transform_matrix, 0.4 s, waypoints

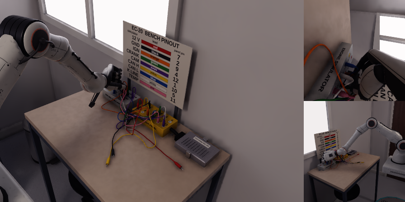R 859 252 80, 83 -28 -49, 32 95 1, 0, tips 21 56 154, 26 77 156, 9 63 89, -14 59 80, -31 59 72. Base. Camera 57 -570 778, 65 51 -57, 65 -76 6
matrix: -0.461 0.325 0.826 0.859 0.167 0.946 -0.279 0.252 -0.872 0.010 -0.490 0.080; gripper: 0.000; thumb: 0.021 0.056 0.154; index: 0.026 0.077 0.156; middle: 0.009 0.063 0.089; ring: -0.014 0.059 0.080; little: -0.031 0.059 0.072
base: 0.000 0.000 0.000

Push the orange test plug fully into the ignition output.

matrix: -0.477 0.327 0.816 0.851 0.163 0.945 -0.284 0.248 -0.864 -0.003 -0.504 0.046; thumb: 0.028 0.081 0.139; index: 0.031 0.053 0.141; ring: -0.015 0.060 0.079; little: -0.030 0.059 0.073
